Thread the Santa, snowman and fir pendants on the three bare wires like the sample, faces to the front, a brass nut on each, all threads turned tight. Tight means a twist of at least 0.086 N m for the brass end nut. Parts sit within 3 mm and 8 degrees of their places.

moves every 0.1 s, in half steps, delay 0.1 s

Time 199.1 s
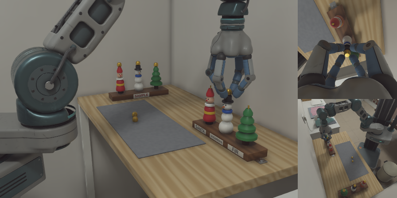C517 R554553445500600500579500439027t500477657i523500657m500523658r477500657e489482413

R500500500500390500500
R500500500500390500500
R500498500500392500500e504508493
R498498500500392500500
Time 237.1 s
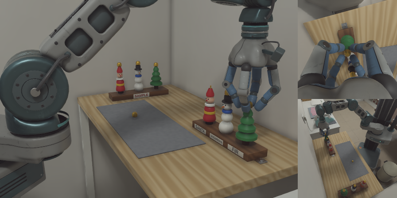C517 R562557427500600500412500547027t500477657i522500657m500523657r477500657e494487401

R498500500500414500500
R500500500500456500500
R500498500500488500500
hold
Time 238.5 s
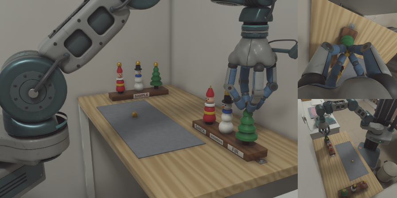C517 R561557427500600500400500500015t500483657i517500658m500517658r483500657e494488401

hold
hold
R500500500500544500500
R500500500500588500500
R500500500500608500500
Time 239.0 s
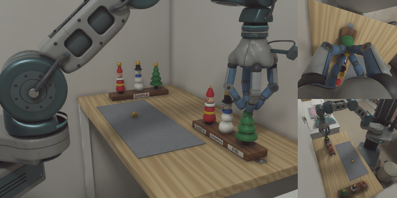C517 R561557427500600500402500521014t500483657i516500657m500516657r483500657e494488401

R500500500500610500500t500507497i488500494m500488494r511500495e499496502
R500500500500610500500
R500500500500610500500
R500500500500610500500
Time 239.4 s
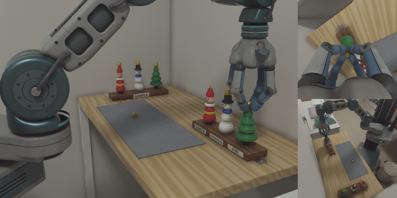C517 R561557427500600500438500578014t500483657i516500657m500516657r483500657e494486402

R500498500500610500500
R500498500500610500500e499496504
R500500500500610500500
R500500500500610500500
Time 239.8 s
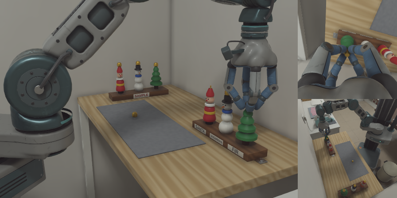C517 R561557427500600500523500597014t500483657i516500657m500516657r483500657e493485403

R500498500500610500500
R500498500500610500500
R500500500500610500500
R500500500500610500500e500498502
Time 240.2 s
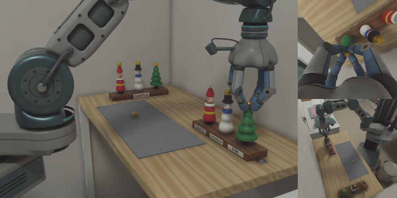C517 R561557427500600500586500551014t500483657i516500657m500516657r483500657e493483405

R500498500500610500500
R500498498500610500500
R500500500500610500500
R500498500500610500500
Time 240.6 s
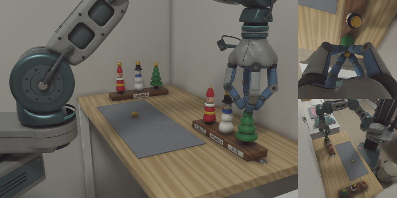C517 R562557427500600500597500474014t500483657i516500657m500516657r483500657e493483406

R498498500500610500500
R498498500500610500500
R498498500500610498500
R498498500500610498500
